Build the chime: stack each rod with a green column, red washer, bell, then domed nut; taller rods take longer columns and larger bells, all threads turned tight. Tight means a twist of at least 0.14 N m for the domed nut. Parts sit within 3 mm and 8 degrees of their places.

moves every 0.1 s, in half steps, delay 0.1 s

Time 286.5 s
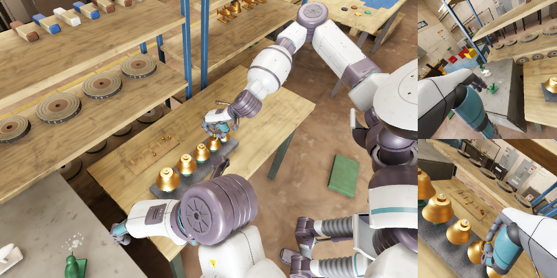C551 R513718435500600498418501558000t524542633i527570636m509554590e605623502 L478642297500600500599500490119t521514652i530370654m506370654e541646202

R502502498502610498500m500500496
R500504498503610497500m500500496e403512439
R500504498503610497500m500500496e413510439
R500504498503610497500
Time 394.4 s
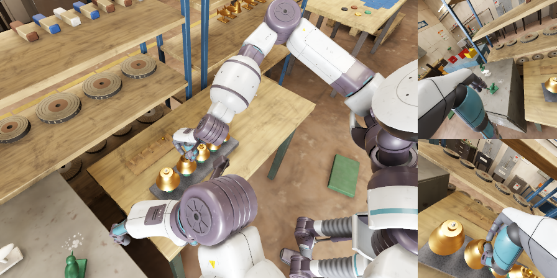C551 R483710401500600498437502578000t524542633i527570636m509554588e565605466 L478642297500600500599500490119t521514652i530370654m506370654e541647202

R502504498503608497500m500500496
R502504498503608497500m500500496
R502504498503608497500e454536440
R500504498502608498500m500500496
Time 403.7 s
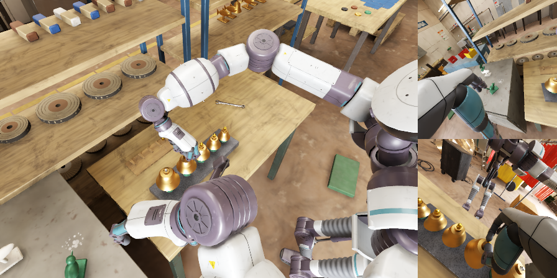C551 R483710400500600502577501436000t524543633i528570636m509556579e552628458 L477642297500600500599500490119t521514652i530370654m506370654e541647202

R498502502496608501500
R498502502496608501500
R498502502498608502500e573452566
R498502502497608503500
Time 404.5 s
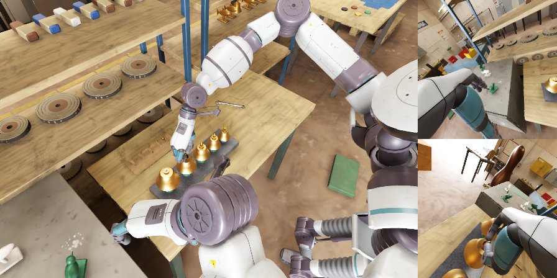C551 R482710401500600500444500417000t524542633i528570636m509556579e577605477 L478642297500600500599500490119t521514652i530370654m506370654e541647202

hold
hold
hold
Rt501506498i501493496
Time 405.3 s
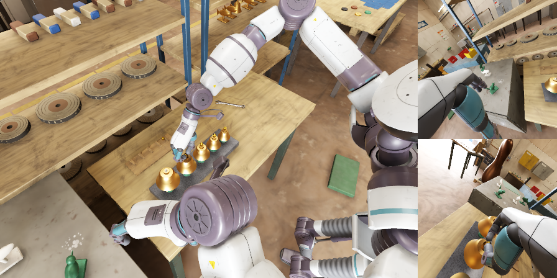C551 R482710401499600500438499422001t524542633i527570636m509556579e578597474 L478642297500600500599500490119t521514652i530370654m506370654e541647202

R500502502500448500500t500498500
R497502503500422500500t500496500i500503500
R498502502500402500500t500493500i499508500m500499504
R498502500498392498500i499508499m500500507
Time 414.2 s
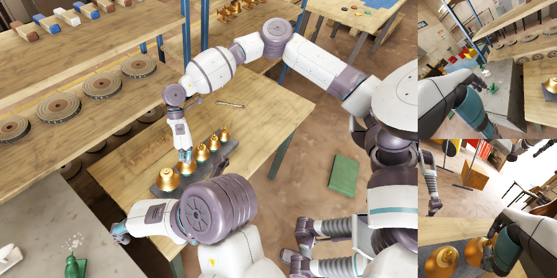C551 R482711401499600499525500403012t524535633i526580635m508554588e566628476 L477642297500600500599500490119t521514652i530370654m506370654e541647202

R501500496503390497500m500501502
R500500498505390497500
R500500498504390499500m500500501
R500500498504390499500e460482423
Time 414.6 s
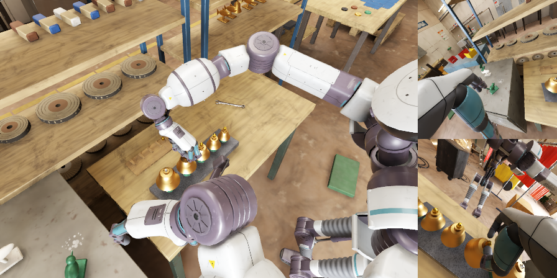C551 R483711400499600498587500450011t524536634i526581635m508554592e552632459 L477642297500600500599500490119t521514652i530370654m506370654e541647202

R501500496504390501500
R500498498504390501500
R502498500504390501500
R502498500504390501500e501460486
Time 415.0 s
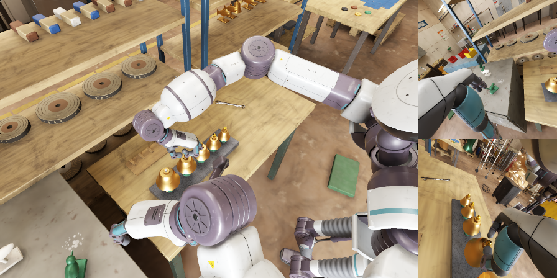C551 R483711400500600498596501527011t524536634i526581635m508554593e547629447 L477642297500600500599500490119t521514652i530370654m506370654e541647202

R502498500504390501500
R500498500503388503500e518450512
R500498500502388502500
R500498502502390502500
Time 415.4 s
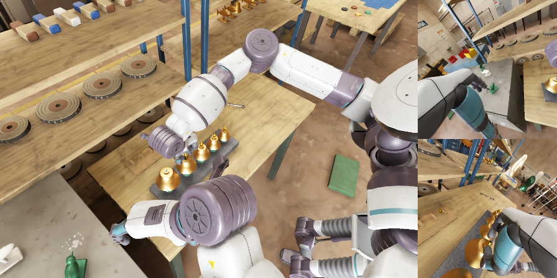C551 R483711400501600499547501588011t524536634i526581635m508554593e548621447 L477642297500600500599500490119t521514652i530370654m506370654e541647202

R500498502502390502500e543454553
R500498502499390504500
R500496502497390503500
R502500500498390502500e567482583
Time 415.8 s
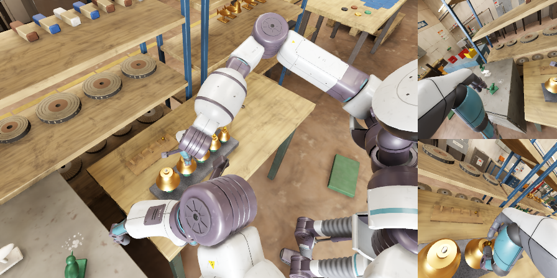C551 R483711401501600500469500595011t524536634i526581635m508554593e556612457 L477642297500600500599500490119t521514652i530370654m506370654e541646202

R500498500498390502500
R500500500498392502500
R500498502497406503500e569504575
R500498502495428503500
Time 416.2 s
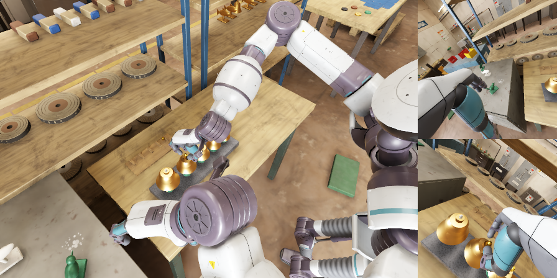C551 R483711401502600501411501545011t524536634i526581635m508554593e570611474 L477642297500600500599500490119t521514652i530370654m506370654e541647202

R500498498495458503500
hold
R500500498498496502500
hold
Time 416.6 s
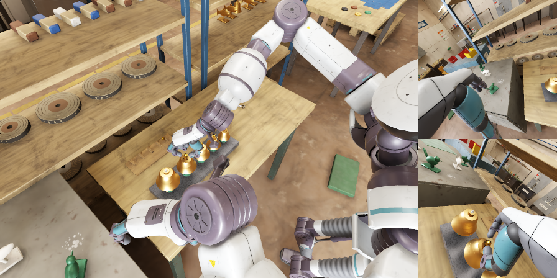C551 R483711401500600500401500512011t524536634i526581635m508554593e577611481 L478642297500600500599500490119t521514652i530370654m506370654e541647202

hold
Ri500499500
R498500502500502500500t500504500i500495500
hold
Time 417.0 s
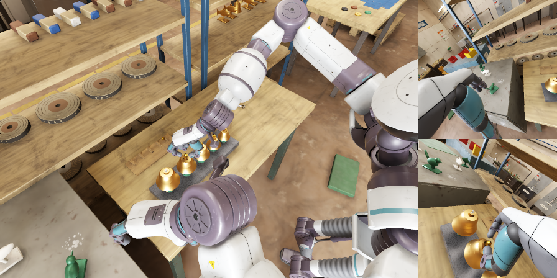C551 R483711401500600499401500512011t524536634i526581635m508554593e577611481 L477642297500600500599500490119t521514652i530370654m506370654e541647202

R498500500500502498500i500495500
R500500498500502500500t500503500i500495500
R500500500500504500500i500495500
R500500500500506500500t500503500i500495500
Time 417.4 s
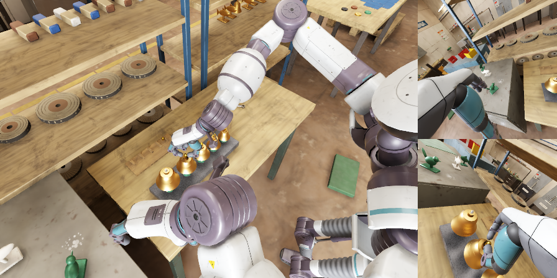C551 R482711401500600499401500513004t524540634i527575635m508554593e577611480 L477642297500600500599500490119t521514652i530370654m506370654e541647202

R498500500500512500500t500500499i500495500
R500500500500522500500t500499499i500498500
R500502500500538500500t501503498i501497498m500500499
R502502500500558500500t501507497i501494496m500500496e462492459
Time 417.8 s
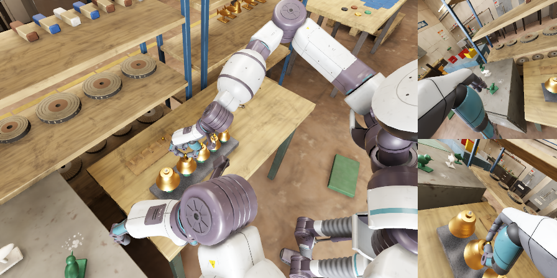C551 R482710401500600499403500523001t524541633i527571636m508554593e575611479 L478642297500600500599500490119t521514652i530370654m506370654e541647202

R502502500500582498500t502509496i502492495
R502502500502600498500t501509497m500500496
R502502498502608498500t501510496i502491495m500500496e426504410
R500502498502610498500m500500496
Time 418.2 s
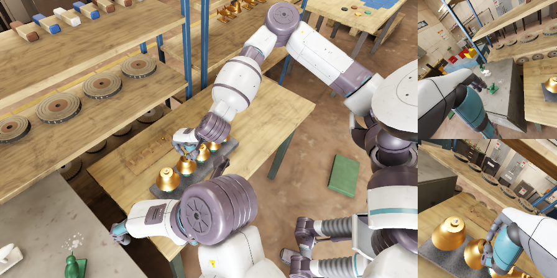C551 R483711402500600498429501571001t524541633i528571636m508554589e565611469 L478642297500600500599500490119t521514652i530370654m506370654e541647202

R500502498502612498500m500500496
R500502498503612497500m500500496
R500502498503612497500e453534436
R500502498503610497500m500500496
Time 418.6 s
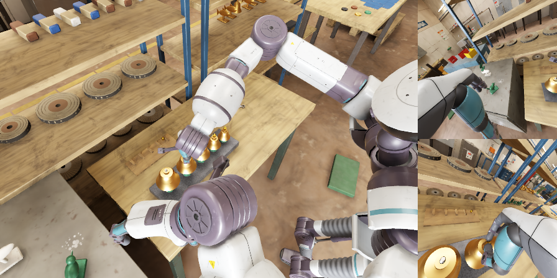C551 R483711401499600498502502600001t524542633i528571636m509554584e553616454 L477642297500600500599500490119t521514652i530370654m506370654e541647202

R500504498503610497500e470520450 Le502496498
R500504498500612498500e477516464
R500504498500612498500m500501498
R500504498500610498500
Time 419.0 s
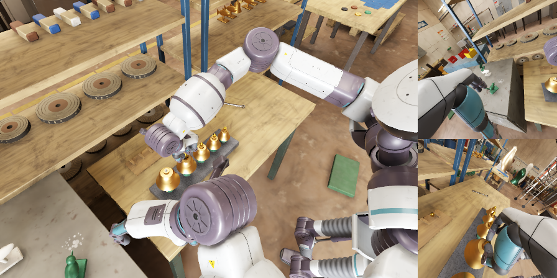C551 R484711401499600499574501567000t524542633i528571636m509554580e547621444 L477642297500600500599500490119t521514652i530370654m506370654e541646202

R498504498500610498500e505532522
R498504500498612500500
R498504500498612500500
R498502500498612500500
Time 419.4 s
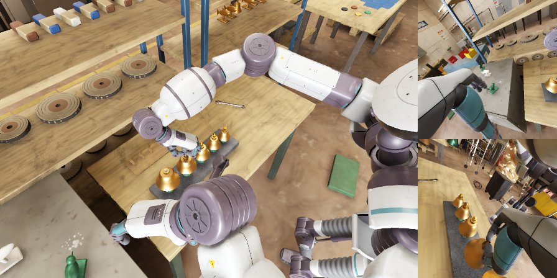C551 R483711400499600501600501493001t524542633i528571636m509556578e548627449 L477642297500600500599500490119t521514652i530370654m506370654e541646202

R498502500498610500500
R498502500498608502500
R498502502498594502500
R500502502496574501500
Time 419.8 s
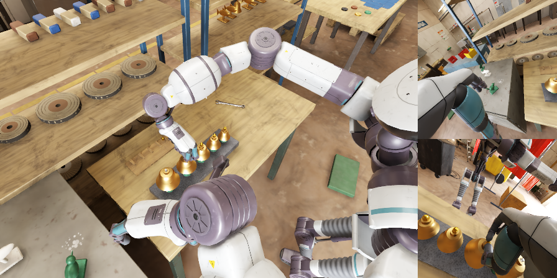C551 R483711400500600501564501423001t524542633i528571636m509556578e557628464 L477642297500600500599500490119t521514652i530370654m506370654e541646202

R500502500496542501500
R500502500498516502500
hold
hold
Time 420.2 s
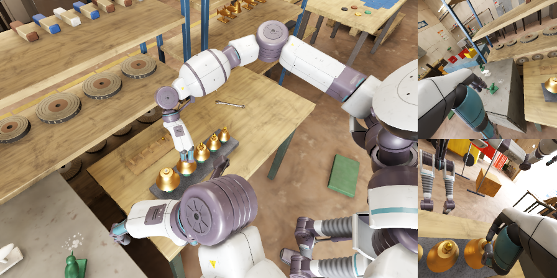C551 R482711400500600500534500406001t523542633i528571636m509556578e563627472 L478642297500600500599500490119t521514652i530370654m506370654e541646202

Rt502508497i501492496
R500502500498498500500t500503499i500497499
R500502502500494500500t500499500i500501500
R500502502500488500500
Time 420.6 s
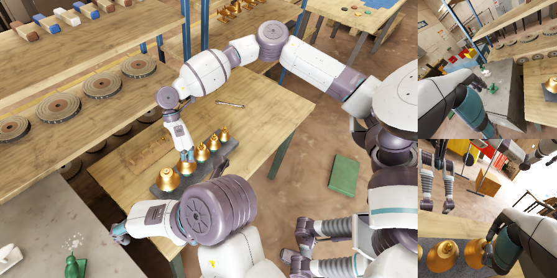C551 R482711400500600500535500406001t523542633i527571636m509556578e563627472 L477642297500600500599500490119t521514652i530370654m506370654e541646202

R500502502500470500500t500498500i500501500
R498502500500448500500t500498500i500501500
R498502498500422500500t500497500i500503500m500500501
R498502498502404500500t500494500i499508499m500499506e448502423
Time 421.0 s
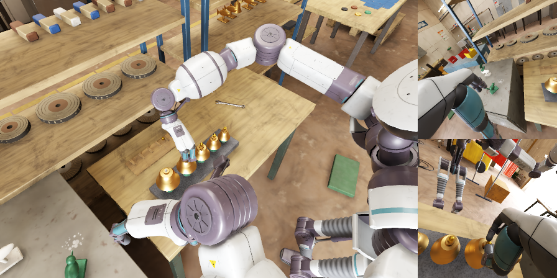C551 R483711401500600499554499416003t523540633i527572636m509556578e559629468 L478642297500600500599500490119t521514652i530370654m506370654e541646202

R500500498502396500500t501495500m500498509
R500498498502394500500t501498501m500498509
R500498500502394500500m500500507
R502498500504392501500t500501500m500501505e472478442
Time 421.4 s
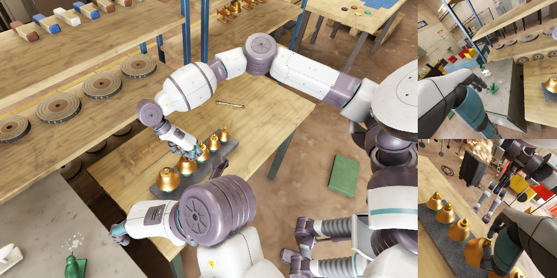C551 R483711400499600498596500473011t524535633i526580635m509553587e550630453 L477642297500600500599500490119t521514652i530370654m506370654e541646202

R502498500504392501500m500501504
R500498498504394501500e492462470
R500500500504394501500
R500498500504394501500
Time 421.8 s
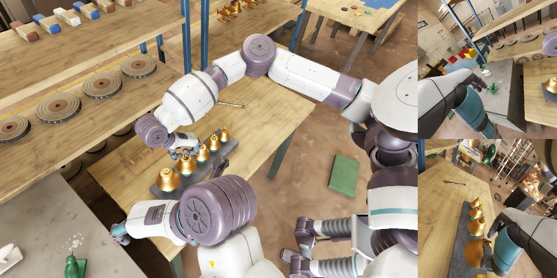C551 R483711400500600498588501548011t524536633i526580635m509554593e546625445 L477642297500600500599500490119t521514652i530370654m506370654e541646202

R502500502502394502500e517456514
R502498502502392502500
R500498502502392502500
R500498502500396502500e540460550
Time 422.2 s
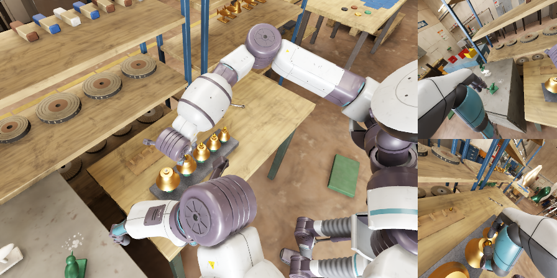C551 R483711401500600499529501596011t524536633i526580635m509554593e550617448 L477642297500600500599500490119t521514652i530370654m506370654e541647202

R500498502500412502500
R502498502500432502500
R502500500500460502500
R500500500
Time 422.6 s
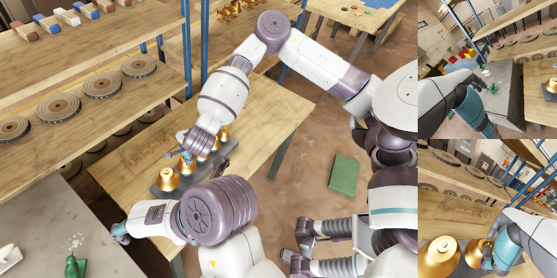C551 R483711401501600500467500594011t524536633i526580635m509554593e557611457 L478642297500600500599500490119t521514652i530370654m506370654e541646202

hold
hold
Rt500501500i500499500
Rt500504500i500495500
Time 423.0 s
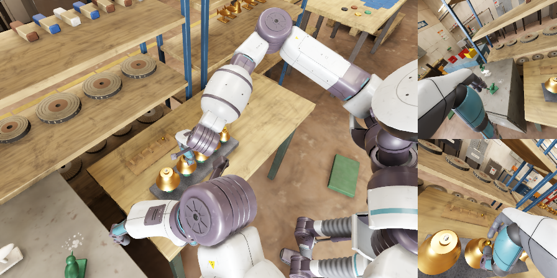C551 R483711401500600500460500592011t524536633i526580635m509554593e558610459 L477642297500600500599500490119t521514652i530370654m506370654e541646202

R500500502500502500500
R498500502500504500500i500495500
R498502500t500503500i500495500
R498502500500504500500i500495500
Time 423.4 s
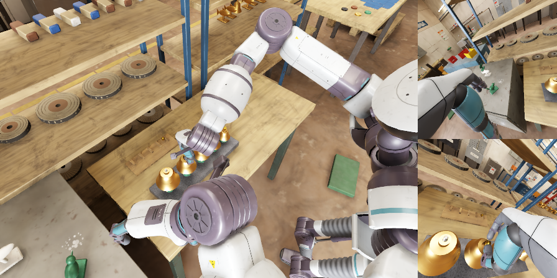C551 R483711401500600499462500592005t524540633i527575635m509554593e558610458 L478642297500600500599500490119t521514652i530370654m506370654e541646202

R500502500500506500500t500503500i501495500
R500500500500514500500t500499500i501495500
R502500500500522498500t501503498i501496498m500500499
R500502498500540498500t502511494i502490493m500500497
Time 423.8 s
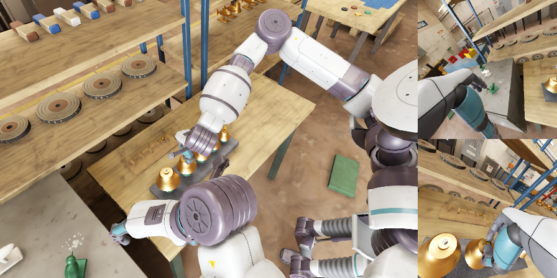C551 R483711401500600499467500594001t524541633i527571636m509554593e557611458 L477642297500600500599500490119t521514652i530370654m506370654e541646202

R500502498500560500500t502519491i503484489m500499496e473512463
R500502498500578500500t503520490i504482488m500500496 Le498506502
R500500498500590498500t503521490i503480488m500500496
R500502498500596498500t505521489m500500496
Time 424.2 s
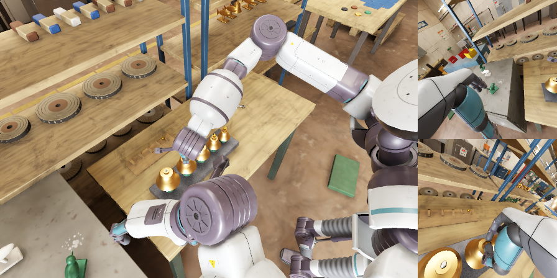C551 R483711401499600499507501600000t522542633i528570635m509554589e552614451 L478642297500600500599500490119t521514652i530370654m506370654e541646202

R500502498502596498500i504480488m500500496
R500502498502596498500m500500496e481536477
R498502498500594498500
R498502498500582500500m500500496
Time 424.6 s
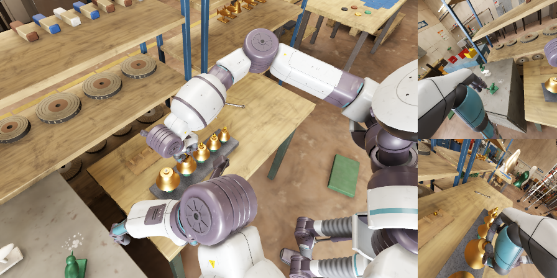C551 R484711401499600500570501572000t522543633i528570636m509554584e547622445 L477642297500600500599500490119t521514652i530370654m506370654e541647202

R500502498500566500500
R500502498498538500500
R498502500498514500500t506521489m500501498
hold
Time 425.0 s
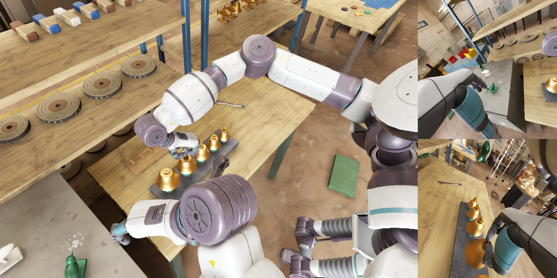C551 R483711400500600500595500532000t522543633i528570636m509554580e546627446 L477642297500600500599500490119t521514652i530370654m506370654e541647202

hold
hold
R500502500
R500502500500504500500
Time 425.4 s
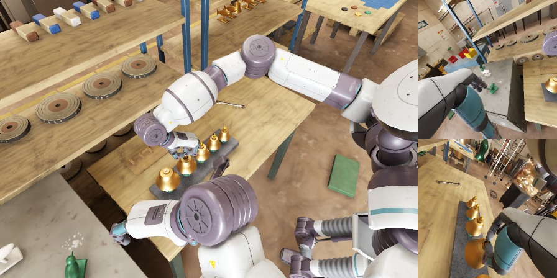C551 R483711400500600499595501531000t523543633i528570636m509555579e546628446 L478642297500600500599500490119t521514652i530370654m506370654e541647202

R498502500500520500500
R498502500500538500500
R498500500500548500500e504506511
R498500500500546498500
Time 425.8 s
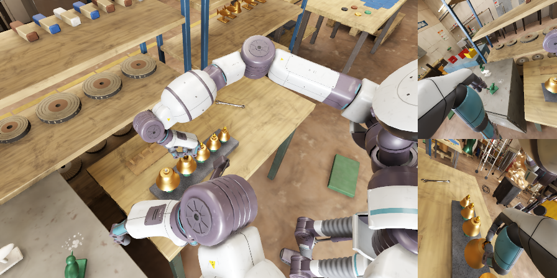C551 R483711400499600500599501513000t523543633i528570636m509555579e547629447 L478642297500600500599500490119t521514652i530370654m506370654e541647202

R498500500500530500500
hold
R500500500
Rt506520489i503482488m500501500
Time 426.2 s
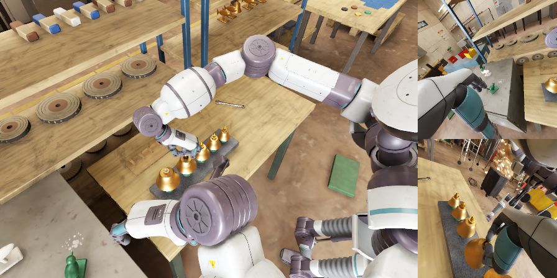C551 R483711400499600500600501495000t523543633i528570636m509555579e547629449 L478642297500600500599500490119t521514652i530370654m506370654e541647202

Rt505516492i502485491m500501499
Rt505512495i501489494m500501498
Rt505511495m500500499
Rt505513494i500487492
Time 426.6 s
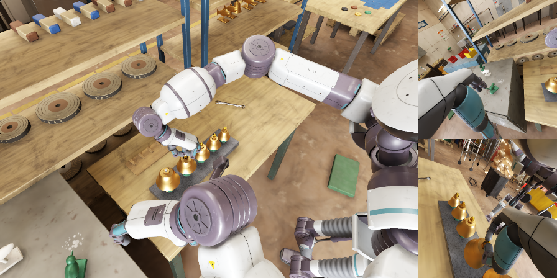C551 R483711400499600500600501495000t523543633i529570636m509556577e547629449 L477642297500600500599500490119t521514652i530370654m506370654e541647202

Rt505516492i503485491m500500501
Rt505518490i504483489
Rt505520489i502481488
Rt505521488i503481487
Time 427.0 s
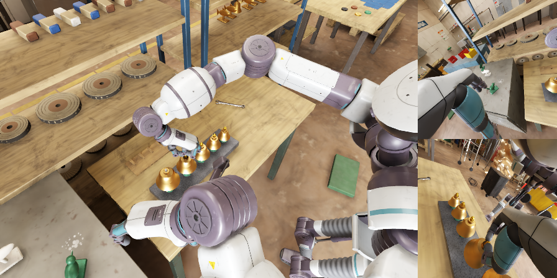C551 R483711400499600500600501495000t524543634i527570636m509556578e547629449 L477642297500600500599500490119t521514652i530370654m506370654e541647202

Ri504481487
hold
R500502502500502498500
R500502502500520498500
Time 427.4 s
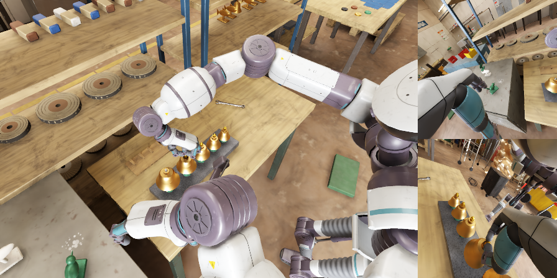C551 R483711400499600500600501495000t524543634i528570636m509556578e548629449 L478642297500600500599500490119t521514652i530370654m506370654e541647202

R500502502500538500500
R500502502498548500500
R500500502498546500500
R500500502500530500500
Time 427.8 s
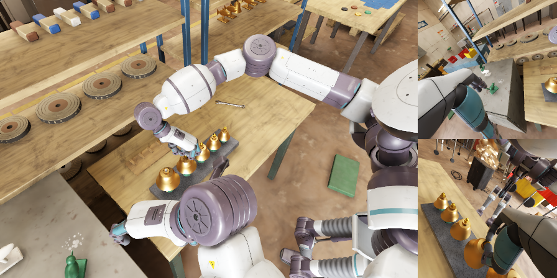C551 R483711400500600500595500469000t524543634i528570636m509556578e549630452 L477642297500600500599500490119t521514652i530370654m506370654e541647202

hold
hold
hold
hold
R500500502500520500500
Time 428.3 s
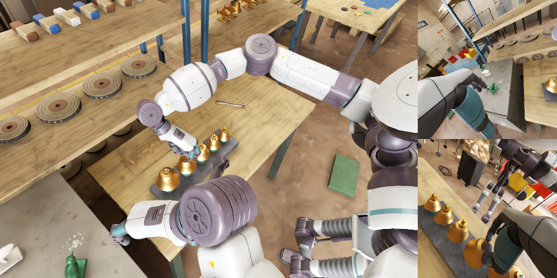C551 R483711400500600500592500461000t524543634i528570636m509556578e550631455 L477642297500600500599500490119t521514652i530370654m506370654e541647202

R500500502500540500500
R500500502498550500500e523496536
R500500502498548500500
R500500502500530500500
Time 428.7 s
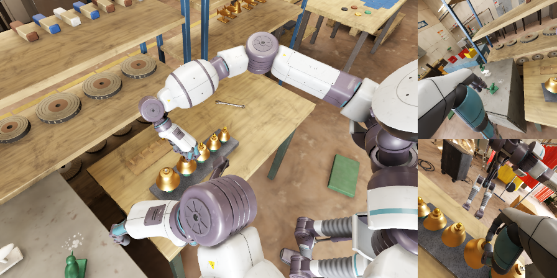C551 R483711400500600500581500441000t524543634i528570636m509556578e553631459 L477642297500600500599500490119t521514652i530370654m506370654e541647202

hold
hold
hold
hold
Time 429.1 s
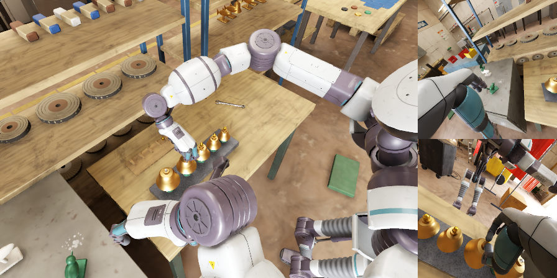C551 R483711400500600500572500431000t524543634i528570636m509556578e555630462 L477642297500600500599500490119t521514652i530370654m506370654e541647202

R500500502500522502500
R500500502500542502500
R500500502498550500500
R500500502498546500500
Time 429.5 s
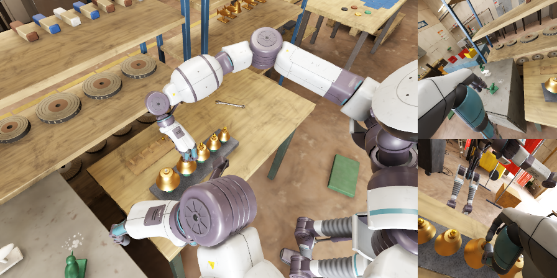C551 R482711400500600501562501421000t523543634i528570636m509556578e558630465 L477642297500600500599500490119t521514652i530370654m506370654e541647202

R500500502498530500500
hold
R500500500
hold
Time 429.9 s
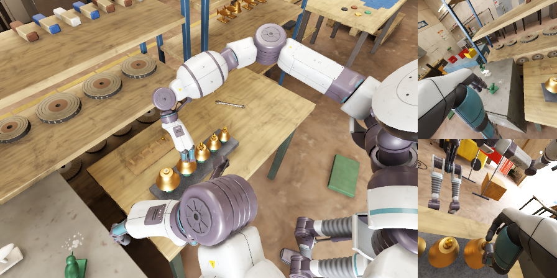C551 R482711400500600500543500410000t523543633i528570636m509556578e561629470 L477642297500600500599500490119t521514652i530370654m506370654e541647202

hold
R500500500500518500500
R500500500500534500500t507521489
R500500500500526502500
